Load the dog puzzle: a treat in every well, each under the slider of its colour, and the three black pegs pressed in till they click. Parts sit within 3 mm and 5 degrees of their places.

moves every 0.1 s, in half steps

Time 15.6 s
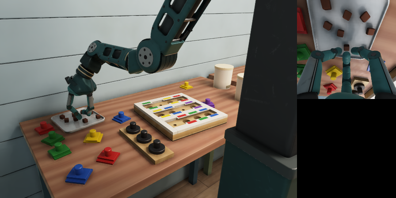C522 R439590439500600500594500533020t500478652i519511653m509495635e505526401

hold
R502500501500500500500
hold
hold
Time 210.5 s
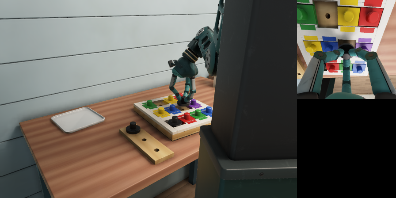C522 R534580458500600500600500505015t500485651i513507651m486508651e549528393

R500502500
R500512500
R500522500
R500522500
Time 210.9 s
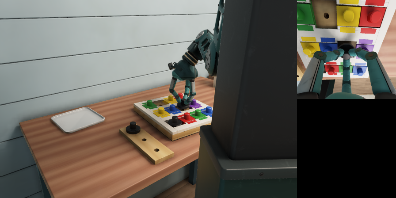C522 R534583458500600500600500505015t500485651i513507651m486508651e549528393

R499516502
R500514500
R500516500
R500520500
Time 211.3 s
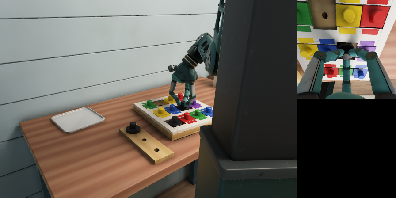C522 R534586458500600501600500505015t500485651i513507650m486508651e549528393

R500522500
hold
R500514500
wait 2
R500510500t500516492i480489488m521488488
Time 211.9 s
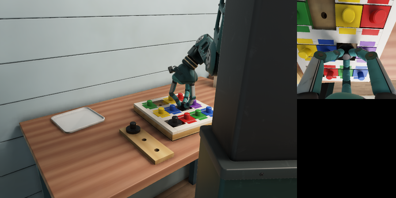C522 R534586458500600501600500505015t500485651i513507651m486508651e549528393

R499506502t500499500i499500500m501500500
R499504502i501500500m499500500
R499500502t500499500i501501500m499500500
R498482499t500499500i501501500m499500500
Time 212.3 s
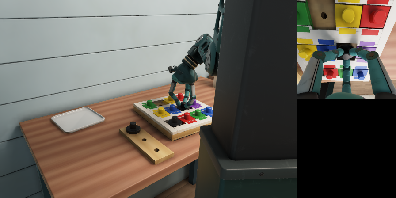C522 R534586458500600500600500505020t500482651i515509651m483510652e549528393

R494460495t500498500i502501500m499501500
R466456475t500490500i509505500m493504500
R435466450t500489501i510506501m491505501
R419482435
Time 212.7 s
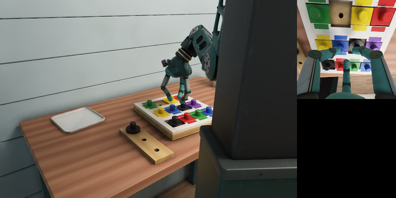C522 R525578451500600501600500505037t500473652i523513652m477513652e547529388

R414494431t500496501
R413500433m498501500
R414502434i501501500
R414504434
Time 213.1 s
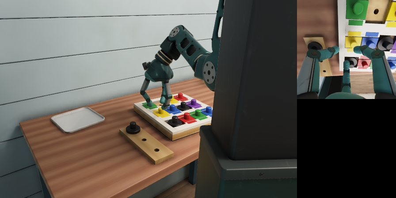C522 R506578436501600501600499505043t500470653i525515652m474515652e544531376

R416504432
R416508432499500502500
R419514438
R440522453
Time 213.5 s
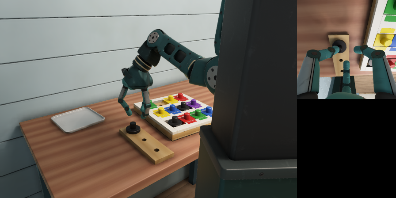C522 R488580422501600500600499505043t500470653i526515652m474515652e544532370

R463528473
R484520488
hold
hold
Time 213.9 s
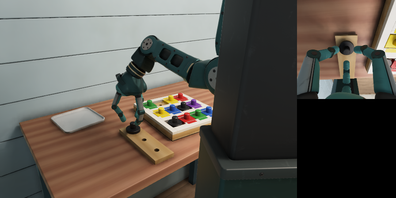C522 R485583420500600500600500505043t500470653i526515652m474515652e544532370

hold
R500512500t500503500i498499500m502499500
R500522500t500509500i493496500m507496500
R500524500t500512500i490494500m510494500
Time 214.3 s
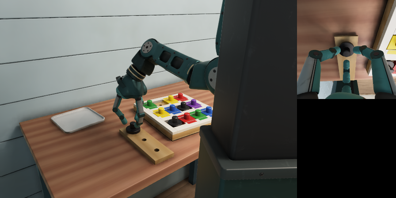C522 R485586420500600500600500505034t500476653i522513652m478513653e545532369

R500518500t500512500i490494500m511494500
R500510500t500505500i496498500m505497500
Rt500503500i496498500m505497500
Rt500506497i493496496m508495496
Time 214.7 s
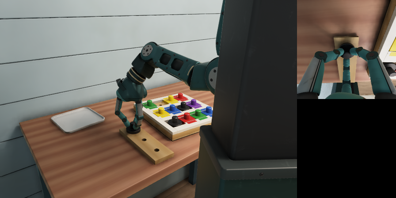C522 R485588419500600500600500505019t500483653i516509653m484509653e545532369

Rt500517491i480488488m521488487
R502500501t500523486i472484480m528484479
R504484508t500521488i475485482m526485481
R510468517t500514493i481489489m519489488
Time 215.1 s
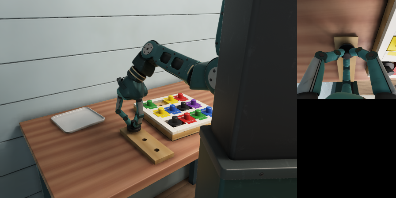C522 R486586421500600500600500505015t500486651i514508651m486508652e545532369

R523464547t500515492i481489488m520489487
R538468573i480488488
R546470586m521488487
R546472589
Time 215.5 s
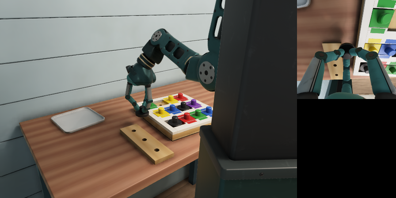C522 R494579436499600500600501505016t500485652i515508652m486508652e542531377

R546472589
R548472590
R548474590
R547480587
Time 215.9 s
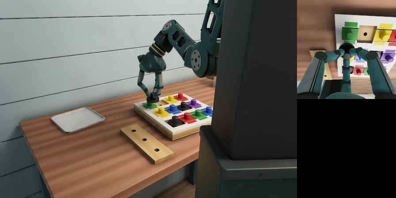C522 R504573456499600500600501505016t500485652i515508652m486508652e540528392

R546498586
R540518580
R526532552t500516491i479488486m522488485
R513538522t500519490i476486484m525486483
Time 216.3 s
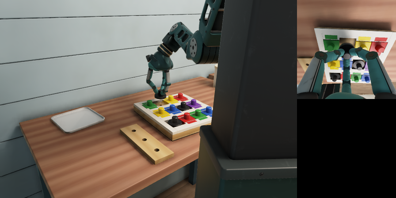C522 R511578470500600499600500505015t500485652i515508652m486508652e540522405

R504526505t500521488i473485481m527484480
Rt500520488i475485482m526485481
Rt500517490i477487485m524487484
Rt500515492i480488488m521488487
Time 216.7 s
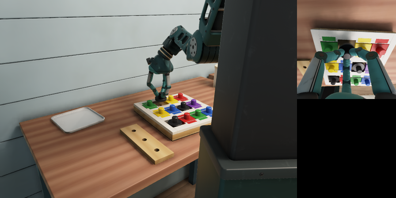C522 R511580470500600500600500505015t500486651i515508651m486508652e541522406

R500502500t500516492i479488487m522488486
R498504499i479488486
R497506498
R497512498
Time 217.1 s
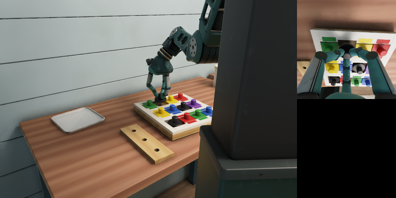C522 R511581470500600500600500505015t500485652i515508651m486508652e540522406

R500518500
R500518500
R500516500t500515492i480488487m521488486
R500514500
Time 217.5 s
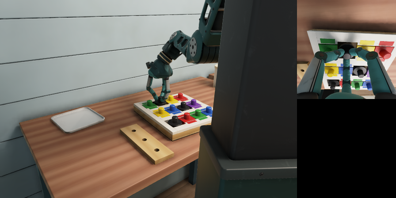C522 R511585470500600500600500505015t500485652i514508651m486508652e540522406

R500516500t500517491i478487486m522488485
R501522498t500520489i475485483m526486482
R501524498t500523486i471483478m529483478
R501522498t500525485i469482476m532482476
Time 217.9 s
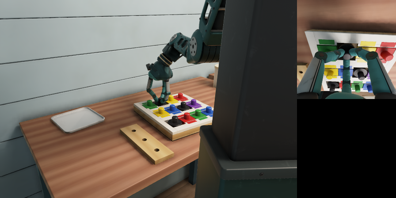C522 R511586470500600501600500505015t500486651i514508651m486508651e540522406

Rt500525485i469482476m532482475
Rt500526483i467481473m534481472
Rm534481472
Rt500521488i473485481m527485481
R500510500t500507497i490494495m510494495
R500506500t500499500i500500501m500500501
R500504500t500499500i501500500m499500500
R500500500t500498500i501501500m499501500
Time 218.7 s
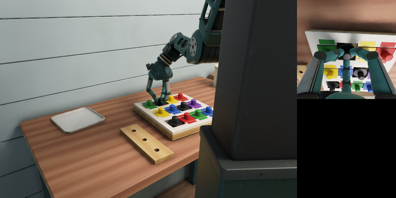C522 R511586470500600500600500505019t500484651i516509652m484509652e540522406

R500480500i501501499m499501499
R500454500t500493500i505503500m496502500
R501424498t500487500i511506500m489506500
R501408498t500482501i515508501m485508501
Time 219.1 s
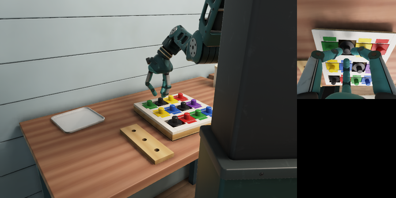C522 R511577470500600500600500505030t500477652i521512651m480512652e540522406

R500416500t500485501i512507501m487507501
R500440500
R500470500
R500490500i502501500
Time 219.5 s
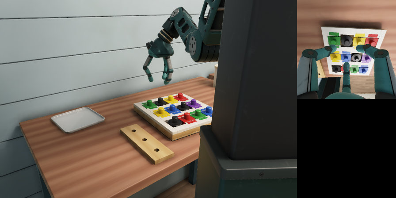C522 R511563470500600500600500505058t500462653i532518652m467519653e540521407

hold
hold
hold
hold
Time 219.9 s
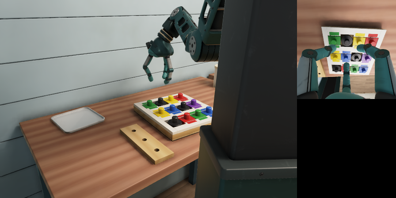C522 R511563470500600500600500505060t500462653i533519652m467519653e540521407

hold
hold
hold
hold
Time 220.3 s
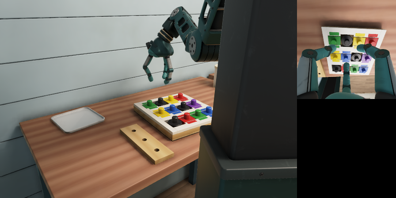C522 R511563470500600500600500505060t500462653i533519652m467519653e540521407

done
